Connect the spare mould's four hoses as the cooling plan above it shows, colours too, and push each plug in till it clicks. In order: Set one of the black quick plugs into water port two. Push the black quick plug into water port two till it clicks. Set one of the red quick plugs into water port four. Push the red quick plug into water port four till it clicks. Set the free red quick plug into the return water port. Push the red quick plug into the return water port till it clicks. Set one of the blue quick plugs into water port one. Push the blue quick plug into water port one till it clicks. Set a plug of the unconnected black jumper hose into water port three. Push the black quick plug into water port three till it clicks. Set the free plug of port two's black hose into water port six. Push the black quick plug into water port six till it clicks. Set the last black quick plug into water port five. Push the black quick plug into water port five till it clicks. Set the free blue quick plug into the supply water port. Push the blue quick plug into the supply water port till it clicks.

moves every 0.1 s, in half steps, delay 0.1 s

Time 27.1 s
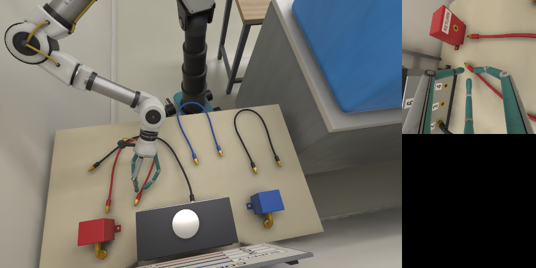C567 R455701282478571433522571567027t500480700i517510700m483510700e396612363

hold
hold
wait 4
R497506485
R492516468e510500490
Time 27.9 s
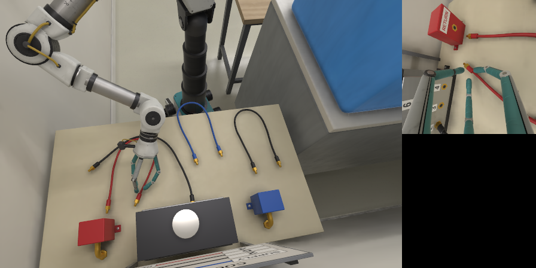C567 R455702281478571433522571567027t500480700i517510700m483510700e396612363

R489528456
R488534454
R489536466
R491534480
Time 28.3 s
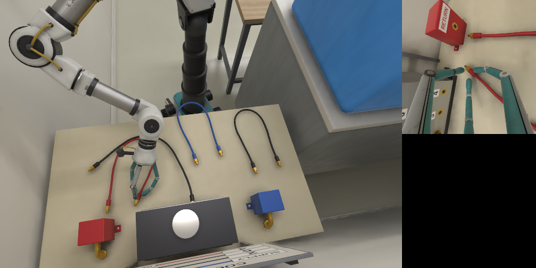C567 R453707274478571433522571567027t500480700i517510700m483510700e398614361

R496524492
hold
R500504500500502500500
Rt500503500i497501501m502501501
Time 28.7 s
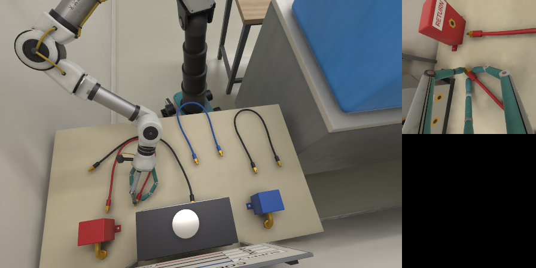C567 R453710272478570433522571567025t500480700i517507699m484507699e399615361

Rt500505500i495500501m504500501
Rt500505500m504500501
Rt500505500i495500500m504500500
Rt500501500i497501500m502501500
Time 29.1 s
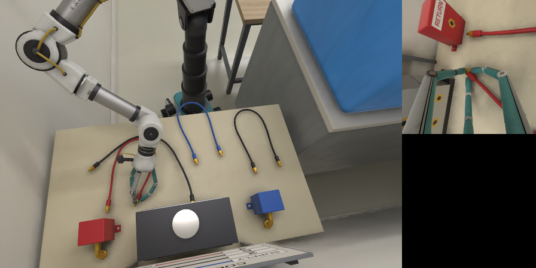C567 R452710272478571433522571567015t500485699i513505699m487505699e400615360

Rt500503498i493499498m506499498
Ri494499498
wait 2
R501478506500498500500t500502500
R505458509500496500500
R516440513497486500500
R530436517494476501500
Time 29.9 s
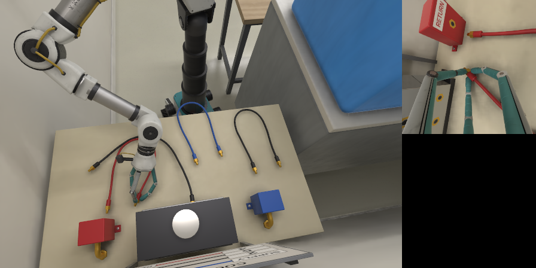C567 R453707272479571433521571567014t500487699i512505699m487506699e398613361

R542452518494466501500
R547470515493462499500
R551484513492460501500
R551490513492458501500
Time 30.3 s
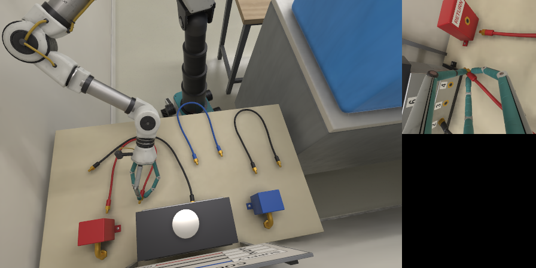C567 R460700274491568428509573568014t500487699i512505699m487506699e394609363

R552492511492458501500
R548494508494462501500
R538494492494470501500
R526496480
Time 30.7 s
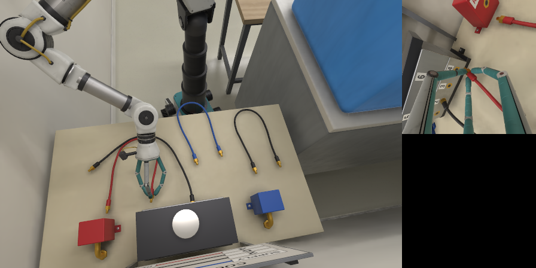C567 R469699275507565425494576565014t500487699i512505699m487506699e393609364

R516496480498490499500i494499498
hold
Rm506499498
hold
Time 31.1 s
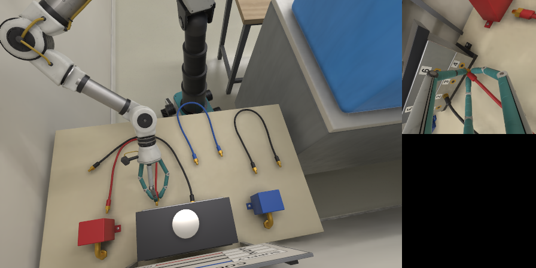C567 R472699272511565425490576564014t500487699i512506699m487506699e393609364

hold
hold
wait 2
Rm506499498
hold
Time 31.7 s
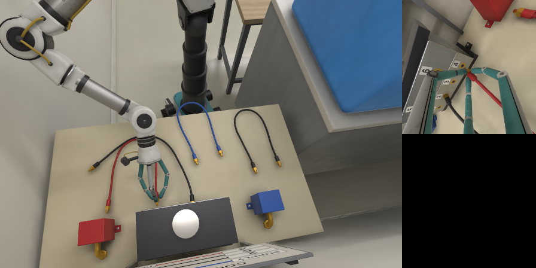C567 R472699272512565425491576564014t500487699i512506699m487506699e393609364

hold
R502500491i491497497m509497497
R504502483t500502500i490497497m510497497
R504502475
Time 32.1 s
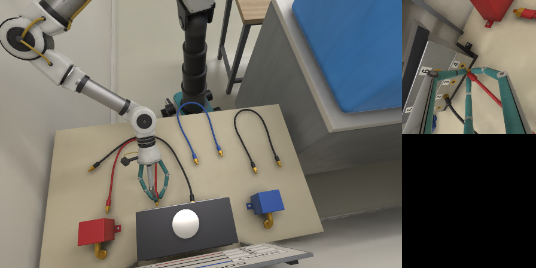C567 R472699271512565425490576564014t500487699i512505699m488506699e394609363

R506500477m509498497
R506496479502502501500i491498497
R507494482
R505494481502502501500
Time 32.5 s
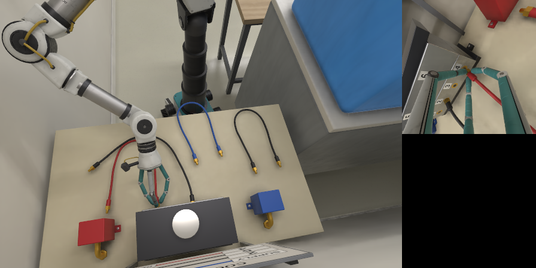C567 R472700267511565425491576565014t500488699i512506699m488507699e395610362

R503494480i491497497
R502496481i491496497m508496497
hold
Ri491495497m508494498
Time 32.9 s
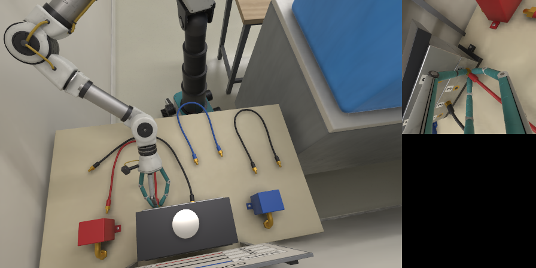C567 R473700265511566425491575565014t500488699i512508699m488509699e396610361

R502496494
hold
Rm508494497
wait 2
R502496501i496497499m504497499
R499498507i499500500m500500501
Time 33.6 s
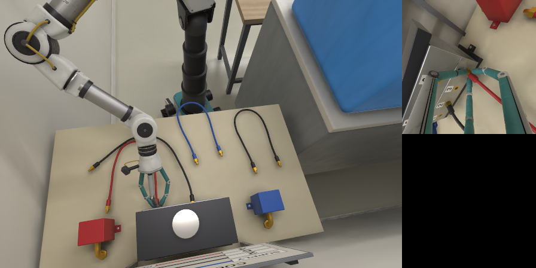C567 R473700265510566425491575565015t500488699i512508699m488509699e396610361

R499500517488500498500t500499500i501500500m499500500
R497504529477500497500t500498500i501501500m499501500
R495510542468500495500t500497500i502501500m498501499
R494510552464498494500t500497500i502502500m498502500
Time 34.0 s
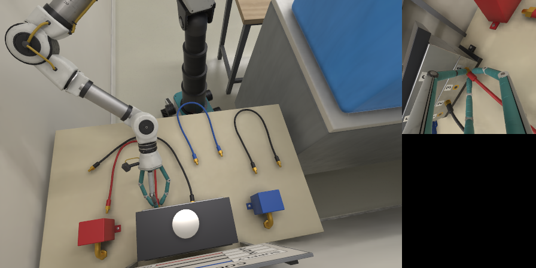C567 R472700268511559420492581558019t500486699i514509700m486510699e395613363

R493512556461498494500t500496500m498501500e494530523
R496510556461498494500i501501500m499500500
R498512544461498494500t500498501i501500500
R499512527464498494500
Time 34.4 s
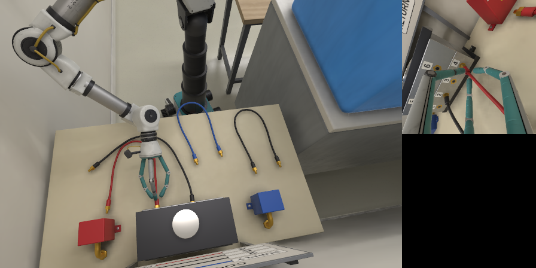C567 R471701275513540409494592540024t500482699i516510700m484510699e395618367

R500512513473498496500t500499500
R503508505t500503500i497498500m502498500
R503504500490500500500t500505500i495497500m504497500
hold
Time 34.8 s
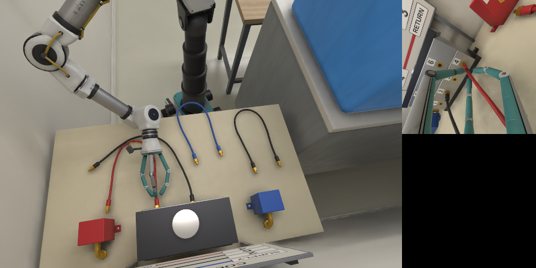C567 R471702276514529405496596528019t500485700i513508700m486508699e397623368

R503500500496500499500t500505500i495497500m504498500
R501498498496500499500t500505500i495497500m504498500
R500498500496500499500t500505500i495497500m504498500
R500498500496500499500t500506500i495497500m504497500
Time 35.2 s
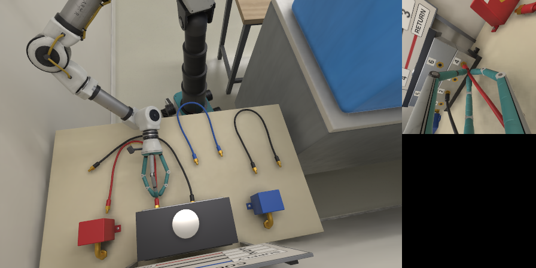C567 R471702276515526405496596526009t500489700i509506700m491506699e398624368

R500498500496500499500t500507499i495496499m504497500
Rt500503499i498498499m504497500
R502492494497500500500m505497500
R503486487
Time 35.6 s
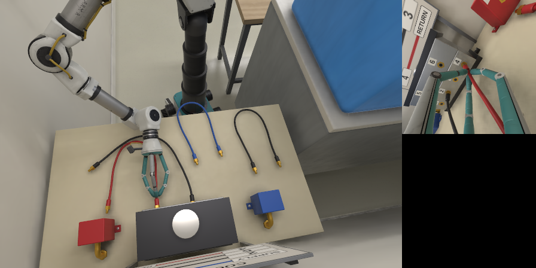C567 R471702276515525404496597524007t500489701i509506700m493504700e398624368

R503484480i498498499m506496499
R503484474t500508497i490494496m509494496
R504486467t500514495i482488492m517489492
R504488460t500519492i475484488m524485487
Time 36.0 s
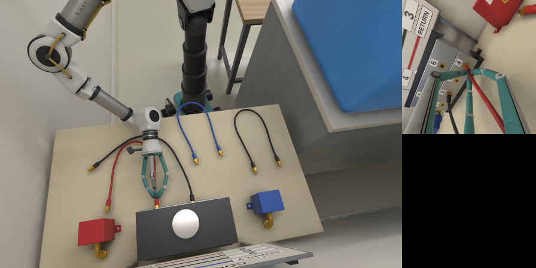C567 R471701274515525404496597524005t500492699i508507700m494505700e398624367

R505488455
R504488457
R501486460m523484489
Rt500512496i483485493m517487493
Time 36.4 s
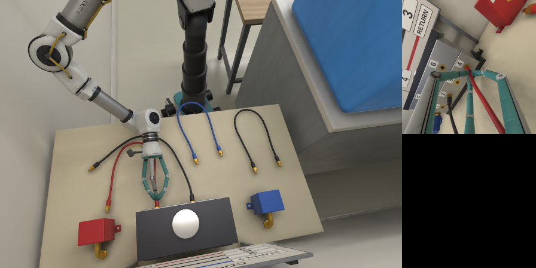C567 R472700272515525404496597525004t500494698i506509699m496507698e399624367

Rt500506499i490489496m510490497
Rt500505499i492490497m508491497
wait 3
R500492477
R502494488
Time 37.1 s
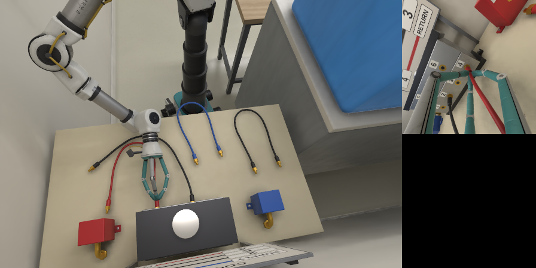C567 R472700272515525404496597525004t500495697i506510699m495507698e399624367

R501496498
R501496506t500505499
R501494506t500501500i496492498m504494499
Rt500495501i503496500m496499500
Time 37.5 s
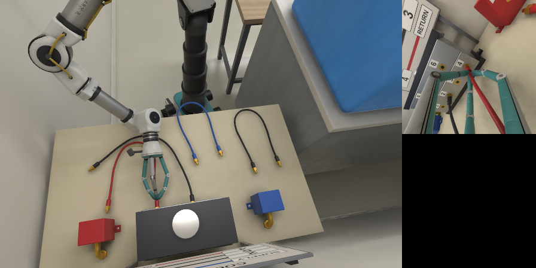C567 R472701273515525404496597524004t500493698i506509699m495506699e398624367

Rt500490501i508500500m491502501
R501494498t500490501i509500500m489503501
Ri508499500
Ri503500500m498501500
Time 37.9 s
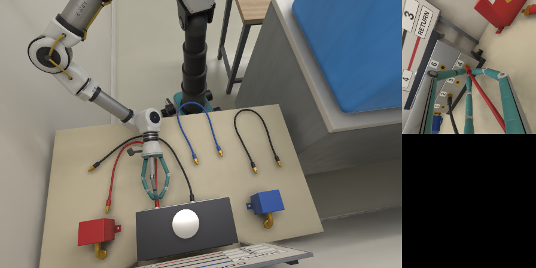C567 R472700272515524404496597524021t500483699i514508699m486508700e398624367

Ri500500501
R502494504502500501500i500501500m499500500
R501482508509500502500m499500500
R498466512520500503500t500498500i501501500m498501500
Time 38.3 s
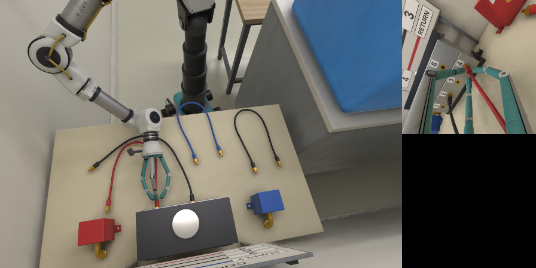C567 R472700273515525404496597525023t500482699i516509699m484509700e398624367

R489450517532502505500i501501500
R475442521542502505500
R442448520543506504500
R408462518540508504500
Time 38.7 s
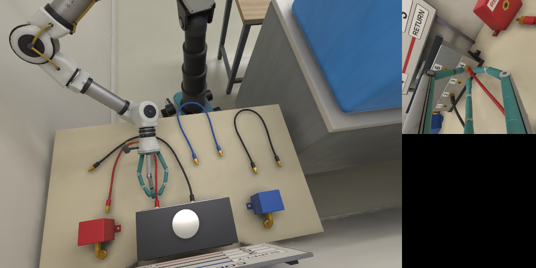C567 R468694276512544411494590544026t500480699i517510700m483510700e390611369

R378476515534512502500
R363488511532514502500
R356492510529514503500
R357498508527514501500
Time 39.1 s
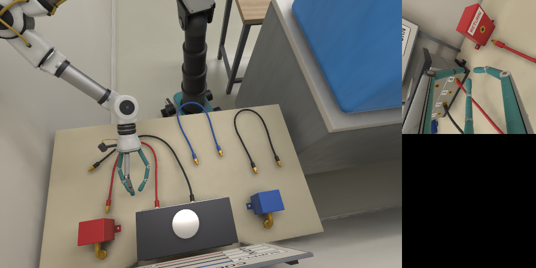C567 R447693278506560420496580560026t500480699i517510700m483510700e381596375

R367508503524514502500
R386524495522512502500
R424540490514508501500
R458548485
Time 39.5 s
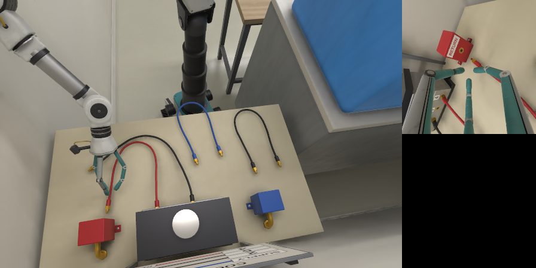C567 R427697278501569428500572569026t500480699i517510700m483510700e378588379

R486536489504502501500
R497520495
hold
hold
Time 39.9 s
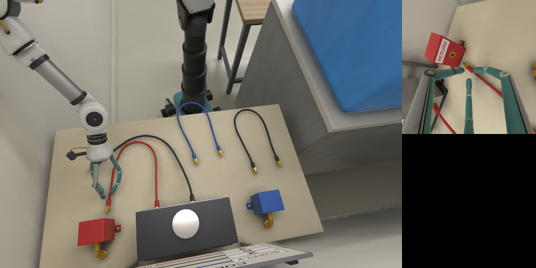C567 R425702276500571429500571571026t500480699i517510700m483510700e379590378

hold
hold
hold
R503496503
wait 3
R501506483
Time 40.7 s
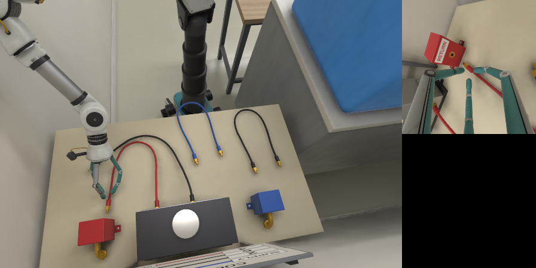C567 R425702276500571429500571571026t500480699i517510700m483510700e379591377

R502516466
R503526451
R503532451
R502534463
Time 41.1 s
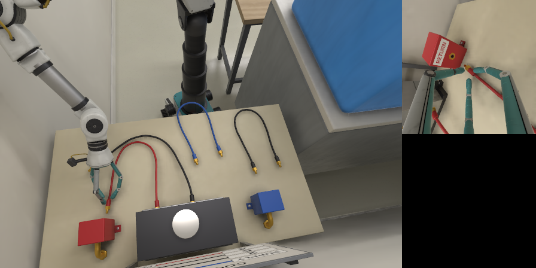C567 R425706270500571430500570571026t500480699i517510700m483510700e381596375

R500532477
R502524488e514520486
hold
hold
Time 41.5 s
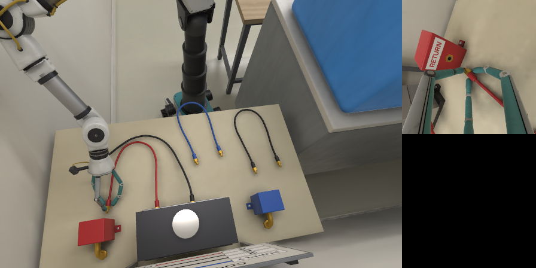C567 R425710266500571429500571571025t500480699i516508699m484508699e384599372

Rt500503500i498500501m502501501
Rt500505500i496500501m504499501
Rt500505500i496500501
Rt500505500i495499500m505499500
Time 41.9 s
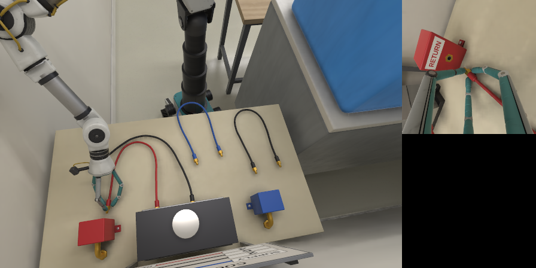C567 R425710266500571429500571571017t500485700i514506699m487505700e384599372

Rt500501500i498501500m503501500
Rt500503498i494499498m506499498
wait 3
R501480508t500502500
R497462513498498499500
R489442517496492499500
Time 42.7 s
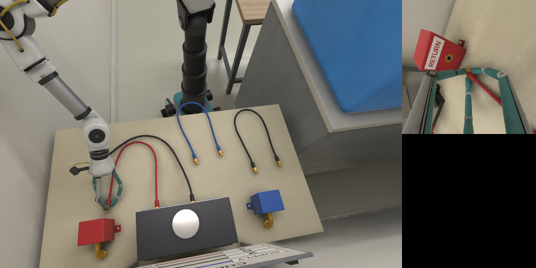C567 R425710267500571429500571571014t500487699i513506699m487505699e383598373

R482432516490486500500
R475442508487478500500
R474462500486476499500
R479482488490480500500
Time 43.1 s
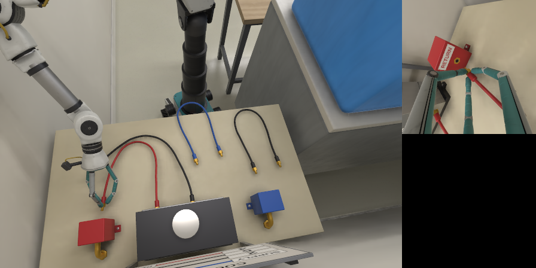C567 R423700268506567426495574567014t500487699i513506699m487505699e379591377

R491494480
R497496482497494500500
hold
R503494497
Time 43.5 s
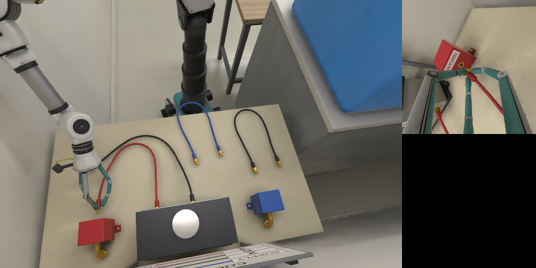C567 R421699265511564424491577564014t500487699i512506699m487505699e379591377

Rm506499498
hold
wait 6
R506494502
hold
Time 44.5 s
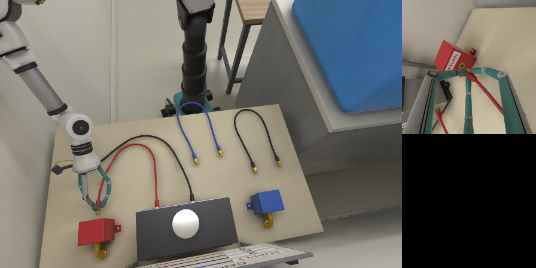C567 R421699264511564424490577563014t500487699i512506699m487506699e379591377

hold
hold
R503494503m507500498
hold
hold
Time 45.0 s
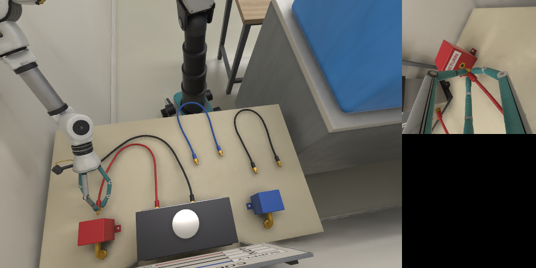C567 R421699264511564424490577563014t500487699i513506699m488506699e379591377

Rm506498498
R504496495t500501500i491497497m509497497
R507500485t500502500
R509502476
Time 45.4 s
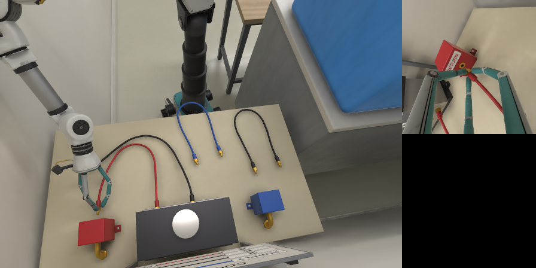C567 R421699264511564424490577563014t500487699i513506699m488506699e379591377

R510500475m509497497
R507496475500498500500
R506494479503496500500
R505492481504496501500i491497497
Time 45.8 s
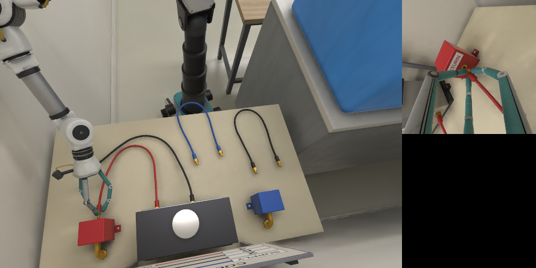C567 R422700260512564424490577564014t500488699i513506699m488506699e381594375

R506494479
R506492479502498501500
Ri492496497
Ri492495497
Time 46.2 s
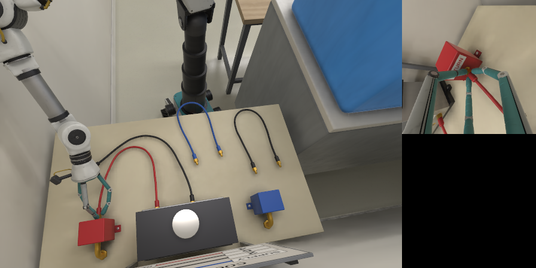C567 R423700257513566426489575565014t500488699i512508699m488507699e382595374

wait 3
Rm508495497
hold
hold
R503494500i496497499m504497499
R502494507496500499500i500500501m500500501
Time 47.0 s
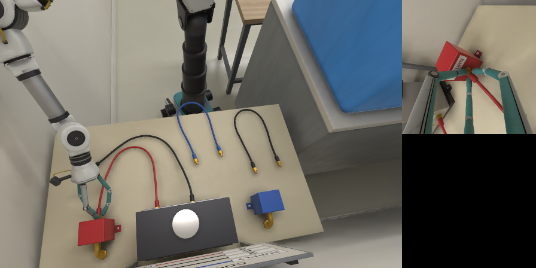C567 R423700257513566426488575565014t500489699i512508699m488508699e382595374

R500498516488502498500t500499500i501500500m499501500
R497504526477502497500t500498500i501501500m499501500
R496508540470502496500t500497500i502501499m499501499
R495508550464500494500t500497500i503502500m498501500
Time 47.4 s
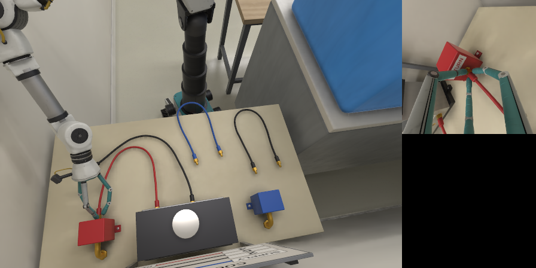C567 R422700259512560421490580560018t500487699i514509699m485509700e381595375

R496508556462500493500i501500500m499501499
R499508556462498493500
R502510545462500493500t500498500
R503512528464500494500t500497500
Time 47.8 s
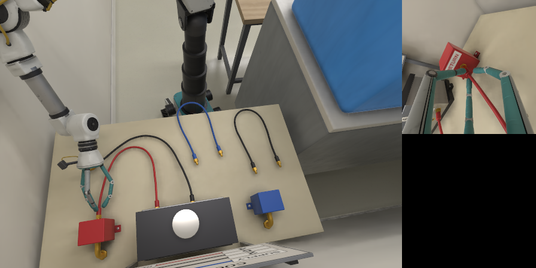C567 R421701266514543411493590542022t500485699i515509699m484510699e381599377

R504510514471500495500i501500500
R503508505t500501501i499499501m500499501
R502504501490500497500t500503501i497498501m503498501
Rt500504500i496497500
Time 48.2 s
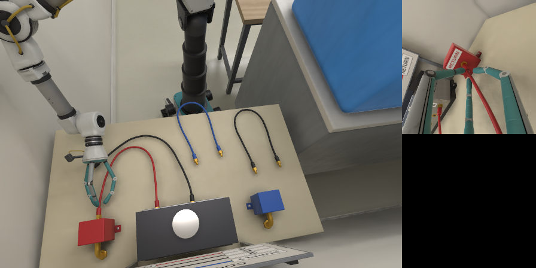C567 R421702268515529406495596529023t500483699i515509700m484510699e383605377

R501498498496500499500t500505500i495497500m505497500
R503498500496500499500t500505500i495497500m505497500
Rt500505500i495497500m505497500
R502498501496500499500t500505500i495497500m505497500
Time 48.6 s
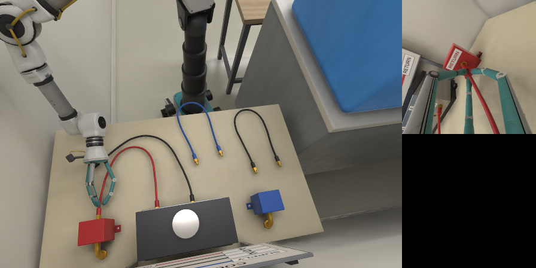C567 R421702267515527405496596526009t500489700i509505700m490506700e383607376

Rt500506500i495497500m505497500
R503498500497500500500t500507499i494497499m506497499
R504492495497500500500t500502499i493496499m507496499
R504484488t500509497i490494496m510494496
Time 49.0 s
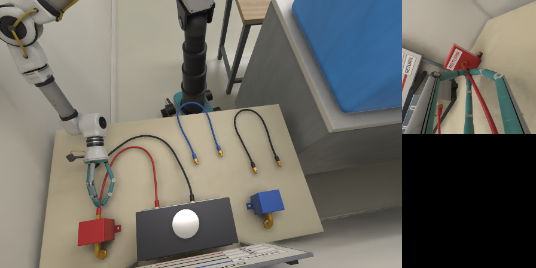C567 R421702267515525404496597525007t500490701i508504701m491505701e383608376

R505482481t500516494i481490492m518490492
R506482474t500523490i474485486m526486487
R508486468t500521491i474485487
R509488461
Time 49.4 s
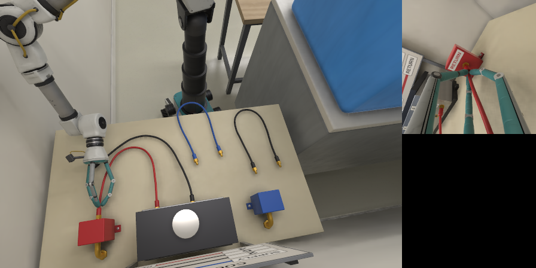C567 R421701266515525404496597524005t500492699i507505700m492505700e384607376

R511488458i475484488
R511488458m523482488
R510488459
hold
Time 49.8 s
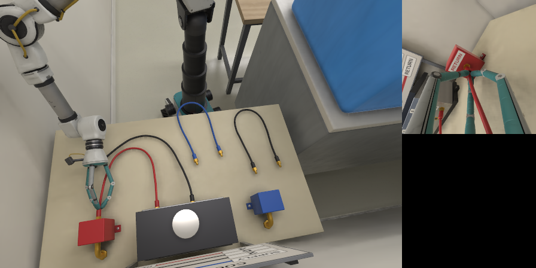C567 R422700264516525404496597525005t500495698i505509698m495509699e384608376

R509490463t500513496i481483492m518483491
Rt500508498i488486496m510487495
Rt500505499i490488497m507488496
hold
hold
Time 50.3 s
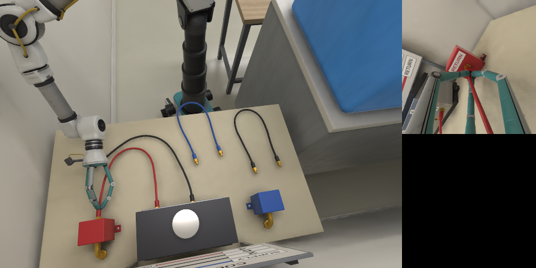C567 R422700263515525405496597525005t500495697i505510699m495510699e384608375

hold
R509492476
R506492489
R504494498
R503492505m508489497
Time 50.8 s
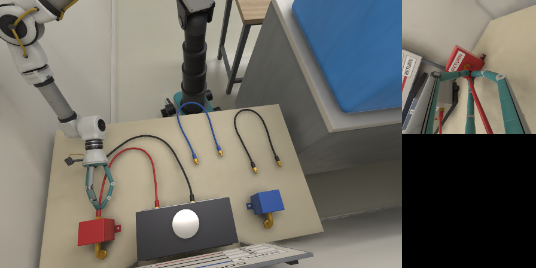C567 R421700264515525404496597525005t500494698i504509698m495509699e384608376

R505492504t500502500i496491499m504492498
Rt500495500i504496500m496496499
Rt500491501i510500501m491500500
Rt500490501i511501501m490500500
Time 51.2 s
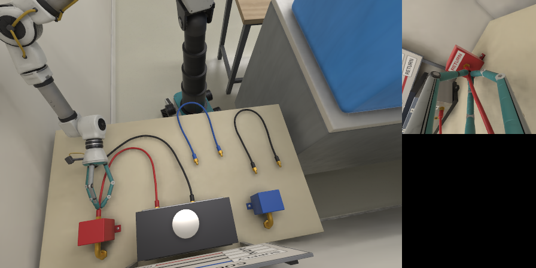C567 R421700265515525404496597524010t500488699i508508699m492508699e384607376

R504492498i510501501m492501500
Rt500498500i503501500m497501500
hold
R502494504
R501484508509502502500
